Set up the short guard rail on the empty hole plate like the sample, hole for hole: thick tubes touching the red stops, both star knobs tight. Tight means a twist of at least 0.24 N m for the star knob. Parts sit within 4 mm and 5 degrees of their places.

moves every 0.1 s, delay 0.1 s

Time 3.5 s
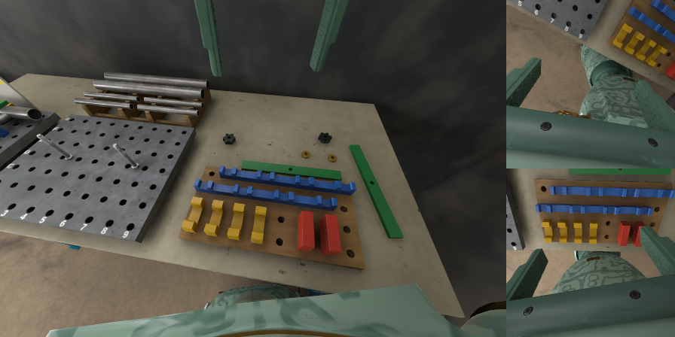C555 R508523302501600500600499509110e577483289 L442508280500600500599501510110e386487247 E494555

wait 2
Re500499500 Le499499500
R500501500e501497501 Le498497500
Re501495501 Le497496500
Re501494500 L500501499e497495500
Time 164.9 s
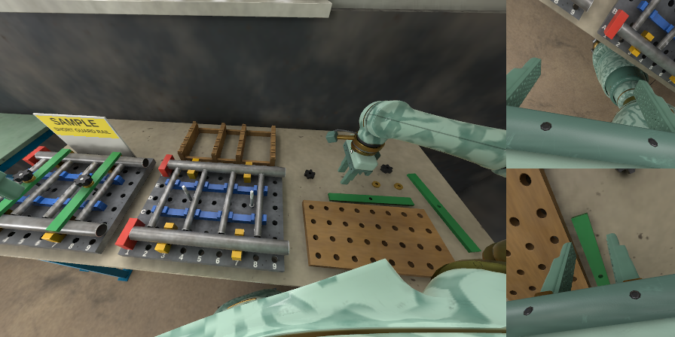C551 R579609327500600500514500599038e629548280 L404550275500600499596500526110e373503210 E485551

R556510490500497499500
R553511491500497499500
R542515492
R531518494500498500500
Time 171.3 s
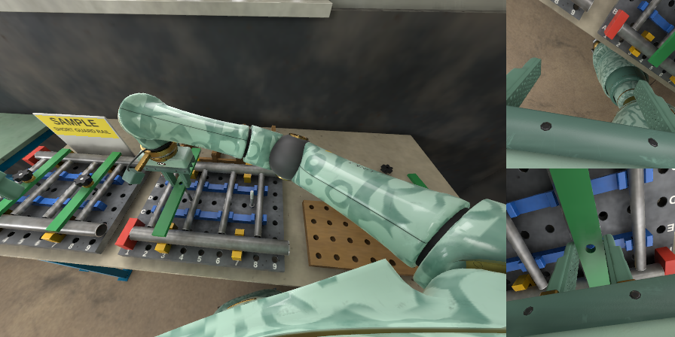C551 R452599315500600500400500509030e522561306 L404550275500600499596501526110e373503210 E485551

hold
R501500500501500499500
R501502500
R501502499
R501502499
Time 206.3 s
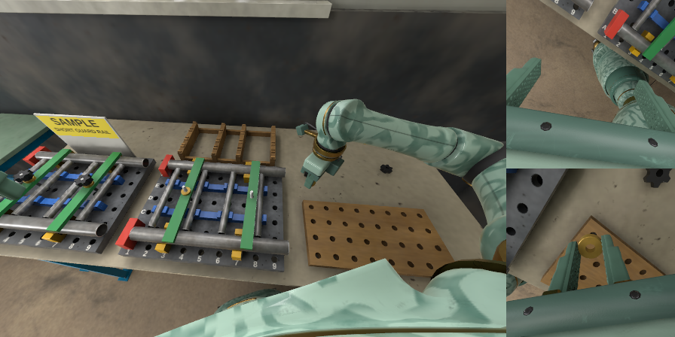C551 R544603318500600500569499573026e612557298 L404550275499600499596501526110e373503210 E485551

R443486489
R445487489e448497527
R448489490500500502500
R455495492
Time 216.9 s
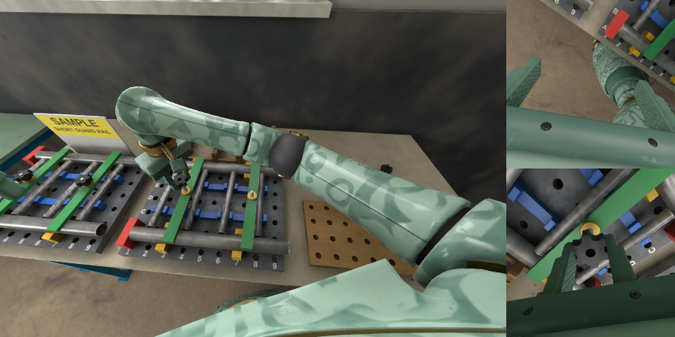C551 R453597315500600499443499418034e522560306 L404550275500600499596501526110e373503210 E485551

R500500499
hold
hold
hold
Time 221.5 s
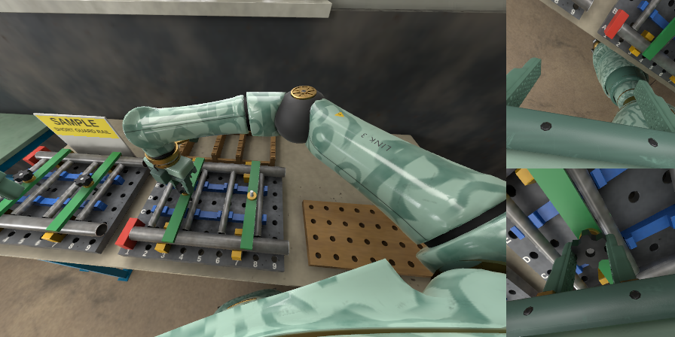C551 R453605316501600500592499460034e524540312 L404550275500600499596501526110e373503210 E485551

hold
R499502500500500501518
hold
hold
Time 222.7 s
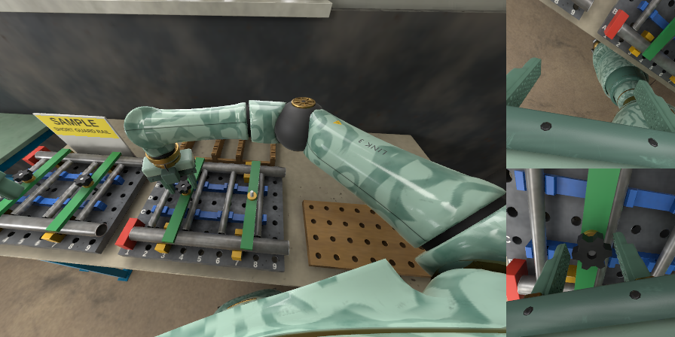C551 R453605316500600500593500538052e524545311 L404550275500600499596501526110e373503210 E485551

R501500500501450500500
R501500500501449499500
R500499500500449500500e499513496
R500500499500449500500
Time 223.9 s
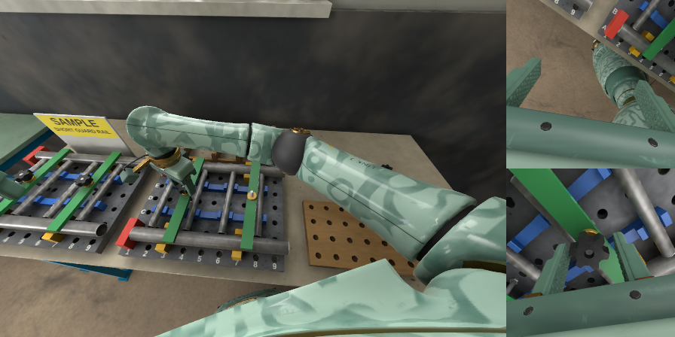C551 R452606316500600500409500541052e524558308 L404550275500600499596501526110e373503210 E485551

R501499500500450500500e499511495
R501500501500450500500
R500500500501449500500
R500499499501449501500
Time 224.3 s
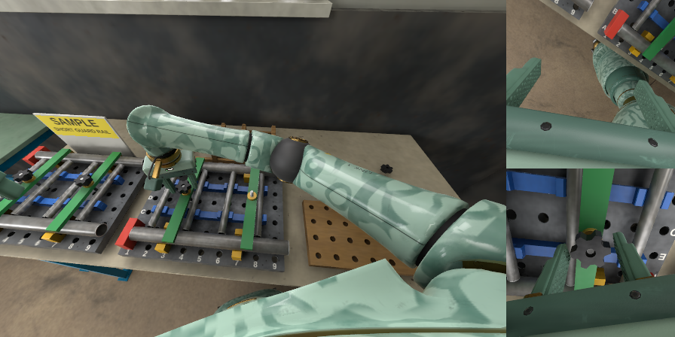C551 R453605316500600500406500466052e523562306 L404550275500600499596501526110e373503210 E485551

R500499499500448501500
R500499500501449500500
R501500500501449500500
R500500500500449500500e500502498
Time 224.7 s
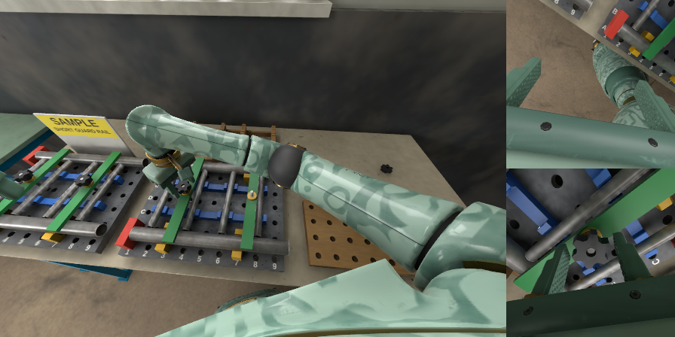C551 R452605316500600500458500409052e522565304 L404550275500600499596501526110e373503210 E485551

R500500500500449500500
R500499499500453500500
R500499499500471501500
R501500500500490501500
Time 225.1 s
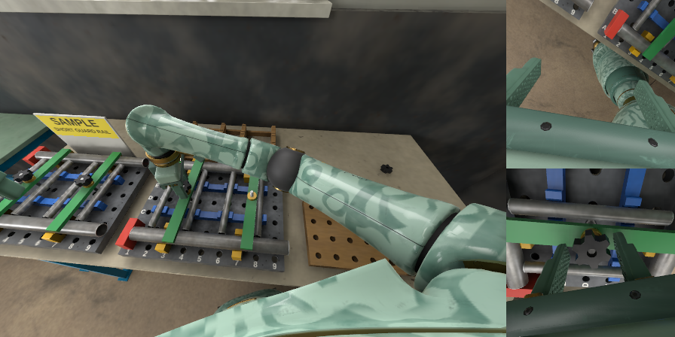C551 R452605316500600500527500404052e521566303 L404550275500600499596501526110e373503210 E485551

R501500500
R500499500501500500460
R500499499501500500460
R500500500500501500463
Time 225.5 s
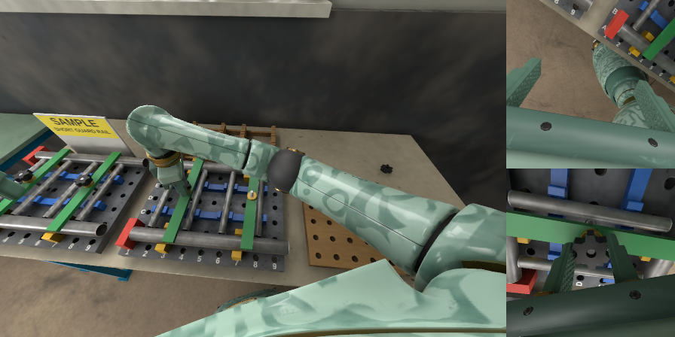C551 R452605315500600500531500405035e522567303 L404550275500600499596501526110e373503210 E485551

hold
R500500501500504500500
R500500501500522499500
R500500501500541500500
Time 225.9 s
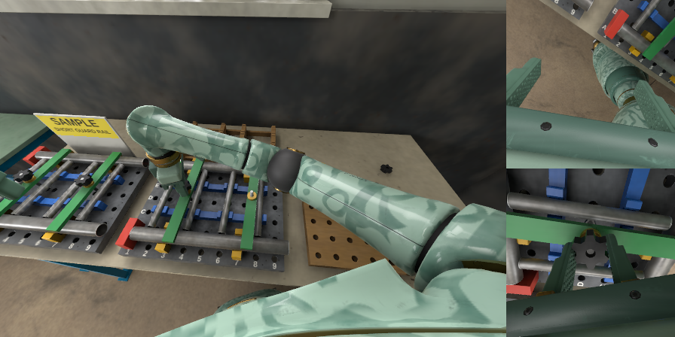C551 R452605315500600500525500403035e522567303 L404550275500600499596501526110e373503210 E485551

R500500501500550500500
R500499501500552500500
R500499500499552500500
R500499500499552500500
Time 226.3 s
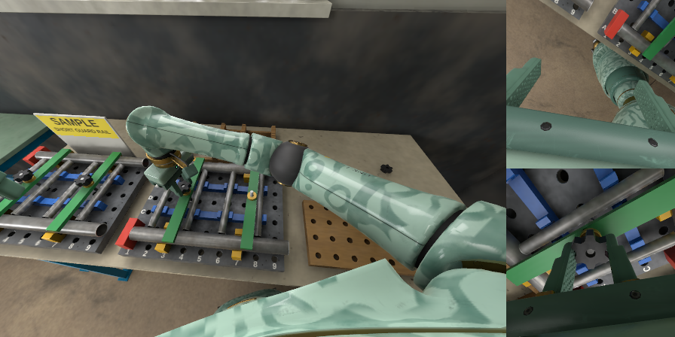C551 R452605316500600501453500411035e523564305 L404550275500600499596501526110e373503210 E485551

R500499500499552500500
R500499500499552500500
R500499500499552500500
R500499500499552500500
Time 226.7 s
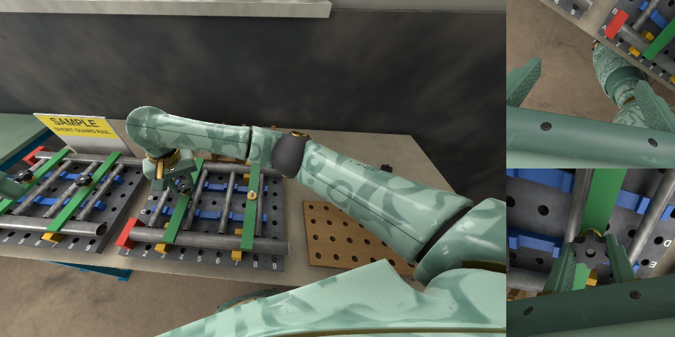C551 R453605316500600501405500470035e524560307 L404550275500600499596501526110e373503210 E485551

R499499500499552500500
R499499500499552500500e501494502
R499499500499552500500
R499499500500551500500
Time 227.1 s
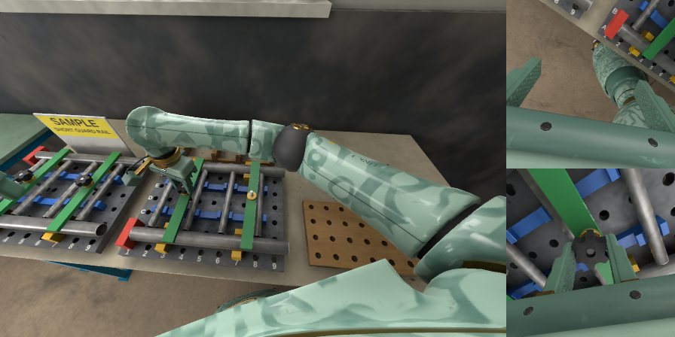C551 R453605316500600500411500546035e524557309 L404550275500600499596501526110e373503210 E485551

R499499500500551500500
R499499500499551500500
R499499500499552500500
R499499500499551500500
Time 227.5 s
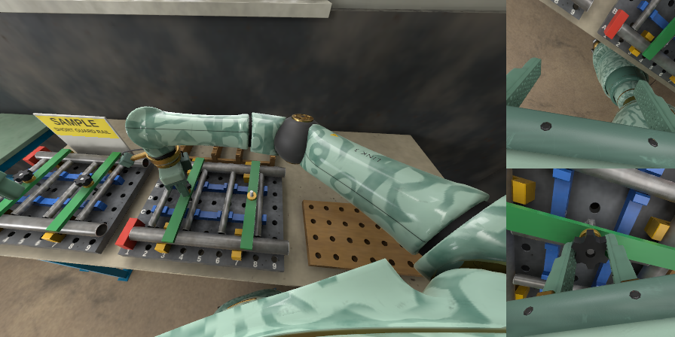C551 R453605316500600500469500595035e524552310 L404550275500600499596501526110e373503210 E485551

R499499500499552500500
R498499500499552500500
R498499500499551500500
R498499500499552501500
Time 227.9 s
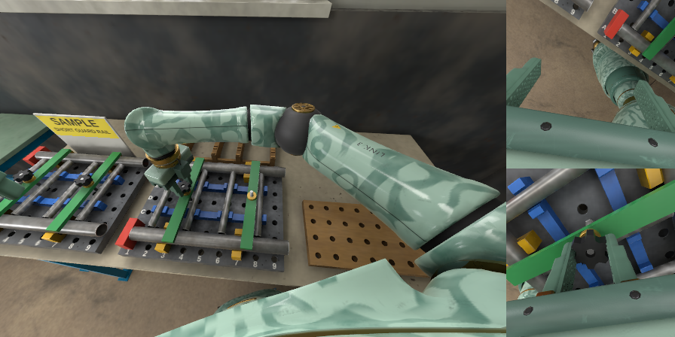C551 R453605316501600500545499589035e524548311 L404550275500600499596501526110e373503210 E485551

R498499500500551501500
R498499500499551501500
R498499500499552501500
R498499500500551501500
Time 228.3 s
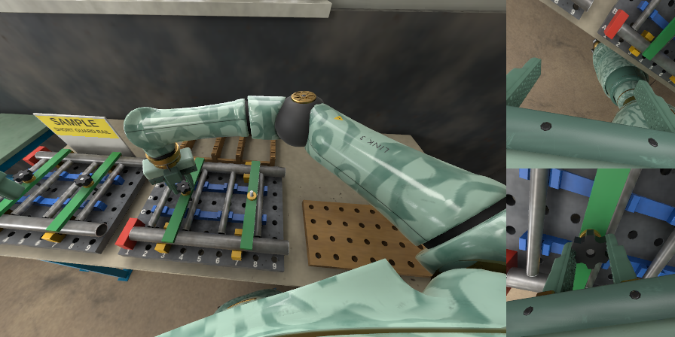C551 R453605316501600500595499532035e524543312 L404550275500600499596501526110e373503210 E485551

R498499500500551501500
R498499500500548501500
R498499500500530501500
hold
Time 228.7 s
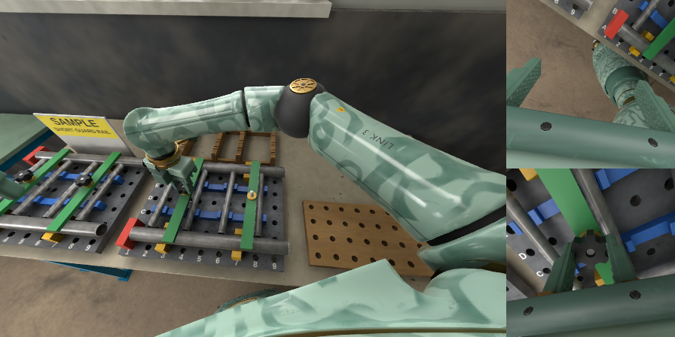C551 R453605316501600500593499462035e523537312 L404550275500600499596501526110e373503210 E485551

R498499500500502501500
hold
hold
R498499500500499501517
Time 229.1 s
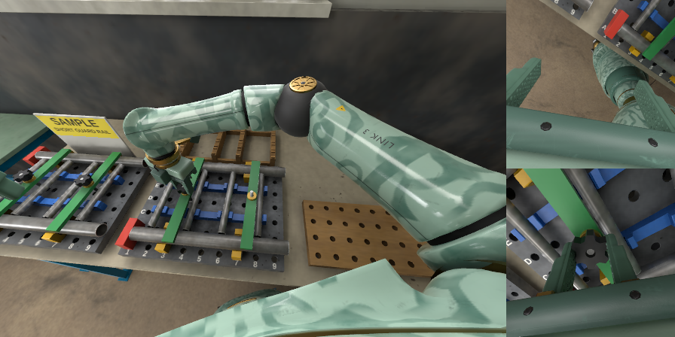C551 R453605316501600500591499458035e523537311 L404550275500600499596501526110e373503210 E485551

hold
hold
hold
R501499499500496500500
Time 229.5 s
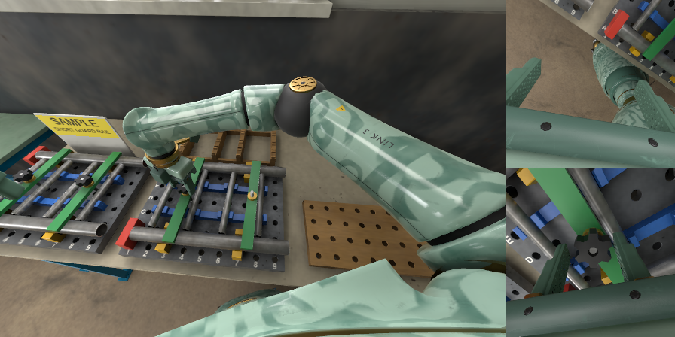C551 R452605316500600500591500459052e523537311 L404550275500600499596501526110e373503210 E485551

R501499499500479500500
R501500500500459500500
R500500500501451500500
R501500500501449500500
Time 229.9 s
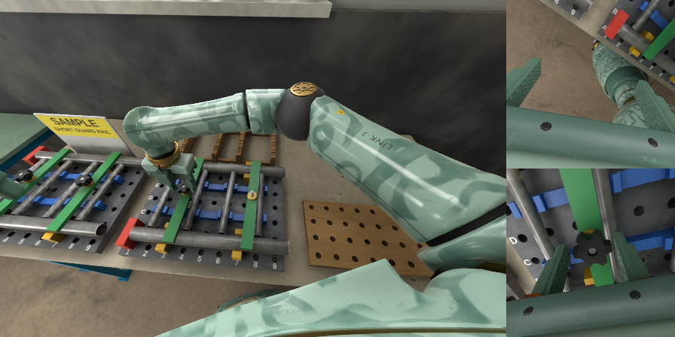C551 R453605316500600500600500499052e524539312 L404550275500600499596501526110e373503210 E485551

R501500500500449500500
R501500500500449500500
R500500500501449500500
R500499500501449500500
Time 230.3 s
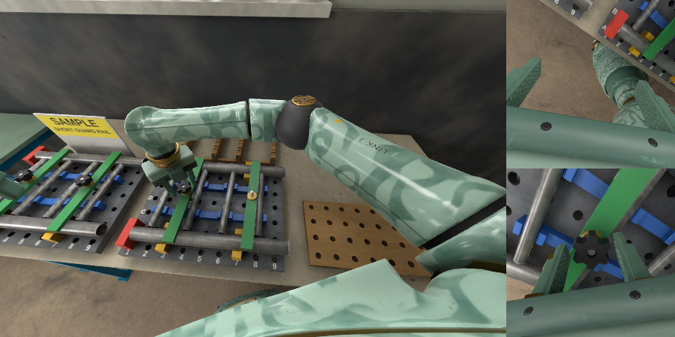C551 R453605316500600500571500570052e524544311 L404550275500600499596501526110e373503210 E485551

R500500499500449500500
R501500500500449500500
R501500500501450500500
R500500500501449501500
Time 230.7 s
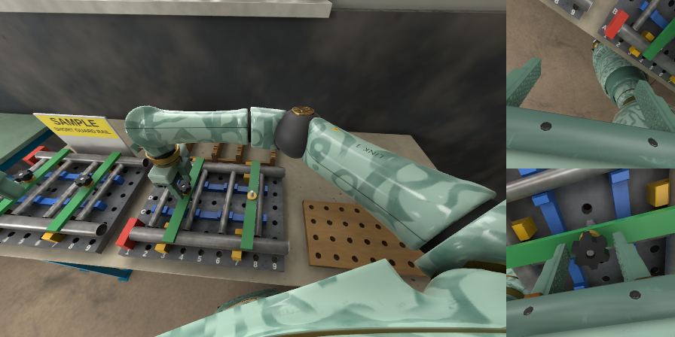C551 R453605316500600500502500600052e525549311 L404550275500600499596501526110e373503210 E485551

R500499499501449500500
R501500499501449500500
R500500500500449500500
R500500500500449500500
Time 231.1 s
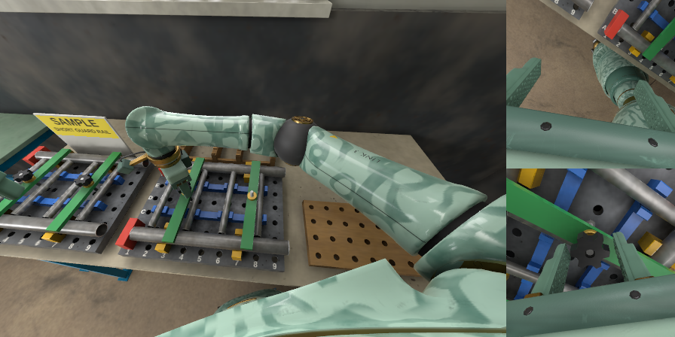C551 R453605316500600500431500573052e525553310 L404550275500600499596501526110e373503210 E485551

R500499500501449500500
R501500499501449500500
R500500499501449501500e499512495
R500500499500449501500
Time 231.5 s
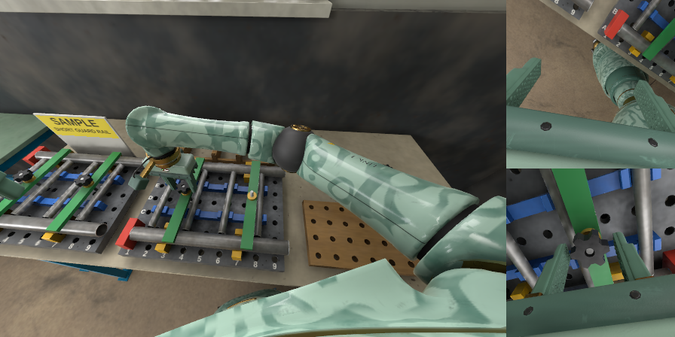C551 R453605316500600500400500503052e524557308 L404550275500600499596501526110e373503210 E485551

R501499500500449500500
R501500500501449500500
R500500500501449500500
R500500500501449500500
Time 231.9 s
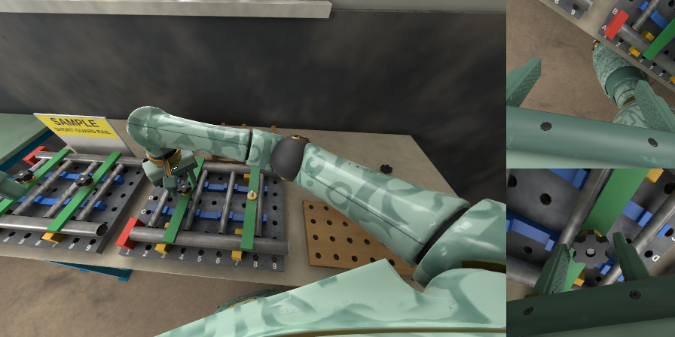C551 R453606316500600500426500432052e523561306 L404551275500600499596501526110e373503210 E485551

R500500500500449500500
R500500499500449501500e498510495
R501499500501449501500
R501500500501452500500
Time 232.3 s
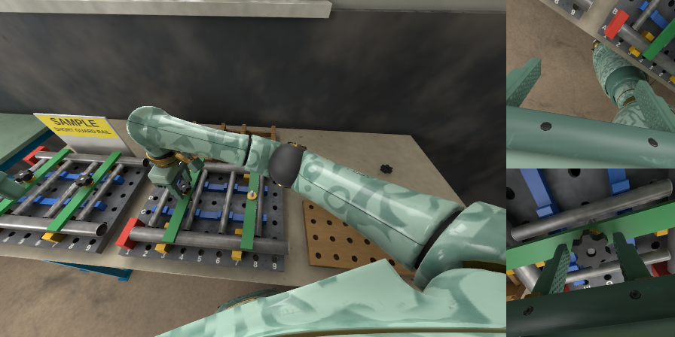C551 R452605316500600500495500400052e522565304 L404550275500600499596501526110e373503210 E485551

R500500500500470500500
R500500499
hold
R501499500500501500460
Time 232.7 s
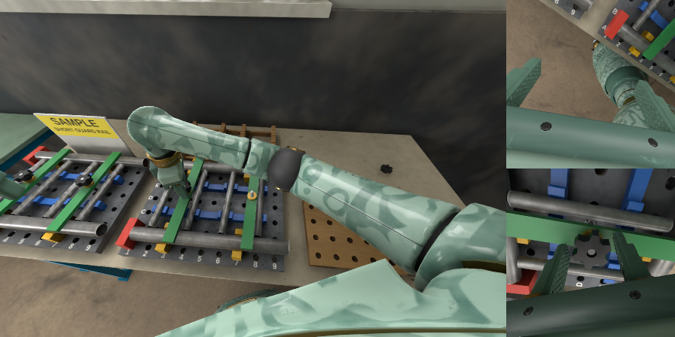C551 R452605316500600500531500405052e522567303 L404550275500600499596501526110e373503210 E485551

R501499500500500500460
R500500500500500500460
R500500501500500500490
R500500501501504500490
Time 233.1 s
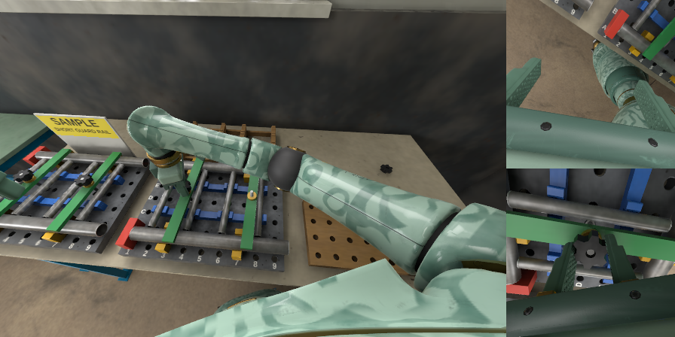C551 R453605316500600500531500405034e522566303 L404550275500600499596501526110e373503210 E485551

R500500501501522500490
R500500501500541500500
R500500501500550500500
R500500501500552499500e501495503
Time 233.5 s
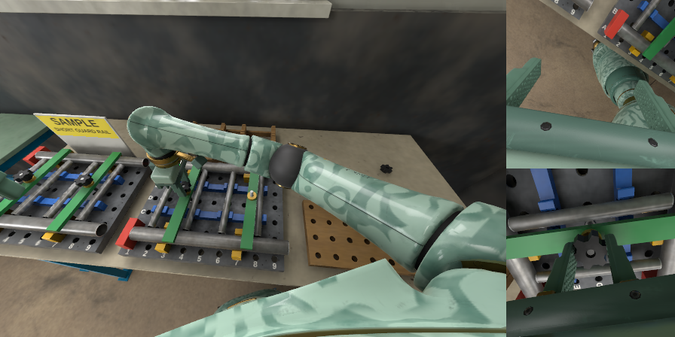C551 R453605316500600500490500400034e522565304 L404550275500600499596501526110e373503210 E485551

R500500501500552499500
R500500501499552500500
R500500501499552500500
R500500501499552500500
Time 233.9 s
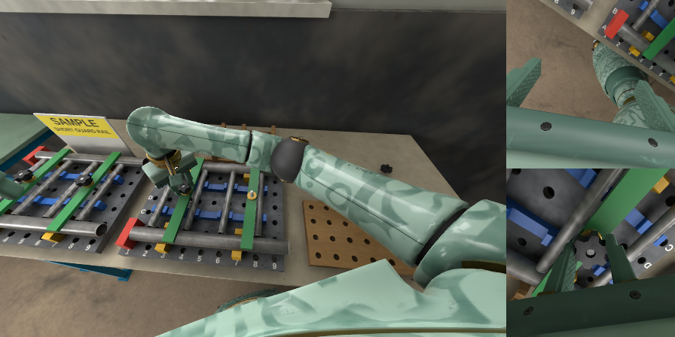C551 R453605316500600501423500436034e523562306 L404550275500600499596501526110e373503210 E485551

R499499500499552500500
R499499500499552500500
R499499500499552500500
R499499500499553500500
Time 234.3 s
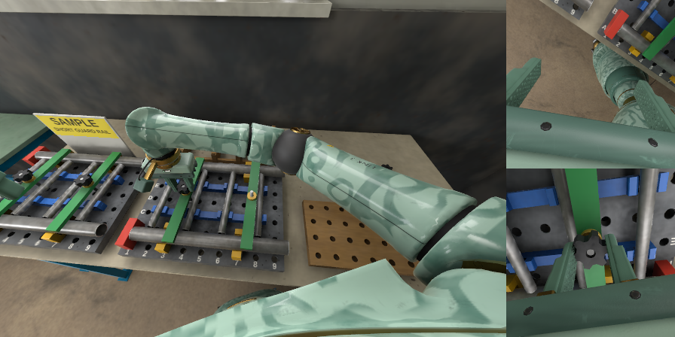C551 R453605315500600501400500507034e524558308 L404550275500600499596501526110e373503210 E485551

R499499500499553501500
R499499500499552501500e501494502
R499499500499551500500
R499499500499551501500
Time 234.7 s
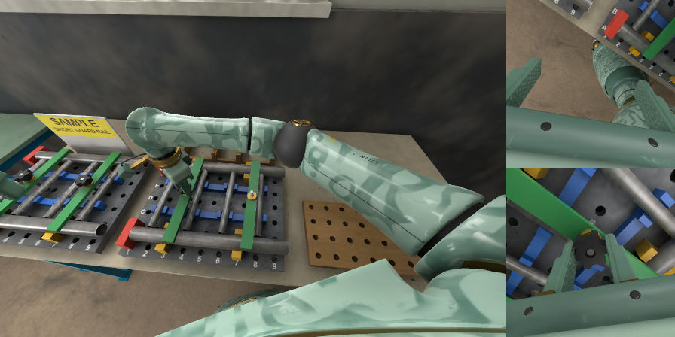C551 R453606316501600501435500576034e524555309 L404550275500600499596501526110e373503210 E485551

R499499500499552501500
R499499500499553500500
R499499500499552500500
R499499500499552501500
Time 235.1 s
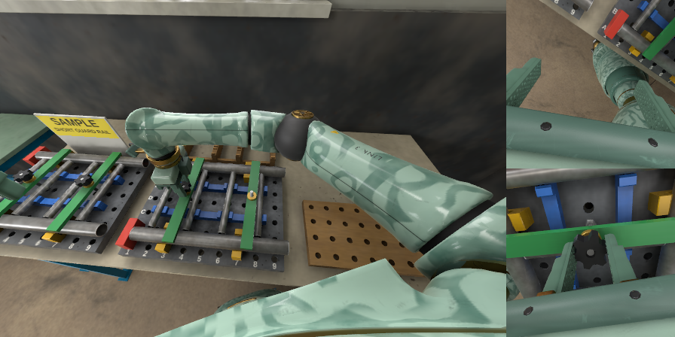C551 R453606316500600501507499600034e524551311 L404550275500600499596501526110e373503210 E485551

R499499500499552501500
R499499500499551500500
R499499500499552501500
R499499499499552501500
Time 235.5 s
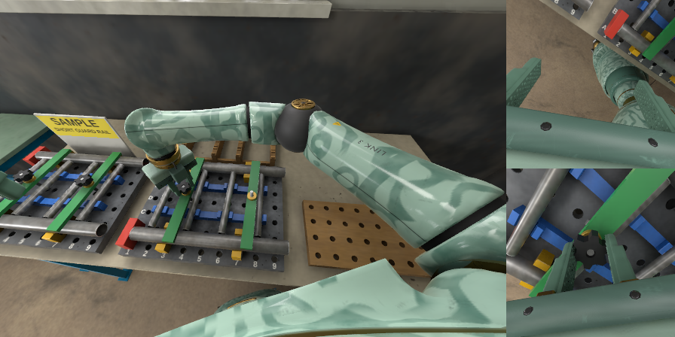C551 R453606316501600501575499567034e524546311 L404550275500600499596501526110e373503210 E485551

R499499499499552501500
R498499499499552501500
R498499499499551501500
R498499499499547501500
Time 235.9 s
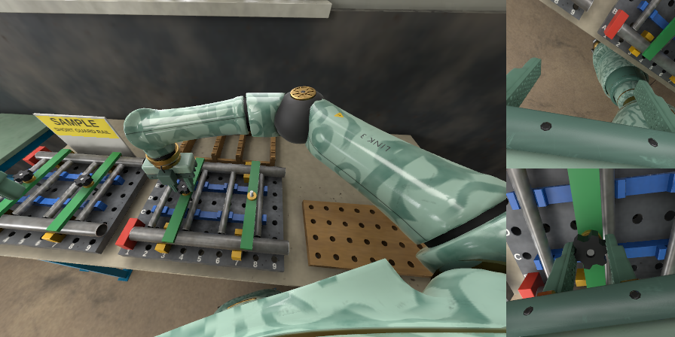C551 R453606316501600501600499494034e524541312 L404550275500600499596501526110e373503210 E485551

R498499499499530501500
hold
hold
R498499499500500501500
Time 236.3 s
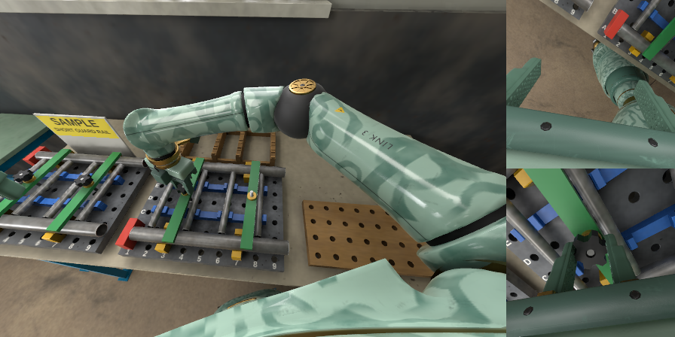C551 R453606316501600501591499459034e523538311 L404550275500600499596501526110e373503210 E485551

hold
hold
R498499499500500501518
hold
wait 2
